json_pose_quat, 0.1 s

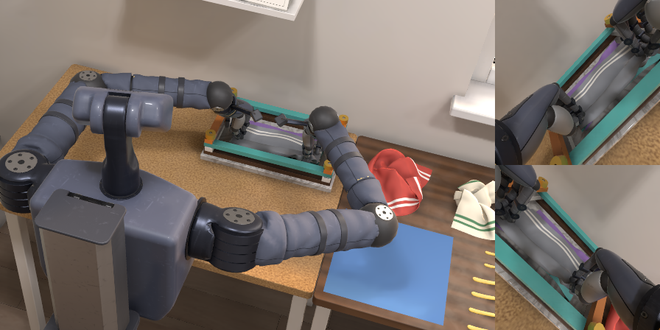R 618 -276 841, 0 0 -100, 98 22 0, 0, tips 15 32 123, 21 45 124, 5 43 124, -13 47 122, -28 49 110. L 616 -88 841, 1 0 -100, -97 24 -1, 0, tips 14 -40 122, 21 -46 124, 2 -46 125, -13 -47 122, -28 -49 110. Base. Camera -839 -427 2144, 71 15 -69, 28 -96 8
{"right": {"position": [0.618, -0.276, 0.841], "rotation": [0.003, 0.626, 0.780, 0.000], "gripper": 0.000, "thumb": [0.015, 0.032, 0.123], "index": [0.021, 0.045, 0.124], "middle": [0.005, 0.043, 0.124], "ring": [-0.013, 0.047, 0.122], "little": [-0.028, 0.049, 0.110]}, "left": {"position": [0.616, -0.088, 0.841], "rotation": [0.003, -0.616, 0.788, -0.004], "gripper": 0.000, "thumb": [0.014, -0.040, 0.122], "index": [0.021, -0.046, 0.124], "middle": [0.002, -0.046, 0.125], "ring": [-0.013, -0.047, 0.122], "little": [-0.028, -0.049, 0.110]}, "base": [0.000, 0.000, 0.000]}

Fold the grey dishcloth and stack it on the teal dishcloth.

{"right": {"position": [0.617, -0.276, 0.839], "rotation": [-0.001, 0.626, 0.780, -0.001], "thumb": [0.018, 0.060, 0.111], "index": [0.018, 0.029, 0.116], "middle": [0.005, 0.038, 0.119]}, "left": {"position": [0.614, -0.088, 0.839], "rotation": [0.004, -0.615, 0.788, 0.000], "thumb": [0.019, -0.064, 0.110], "index": [0.019, -0.029, 0.116], "middle": [0.005, -0.038, 0.120]}}
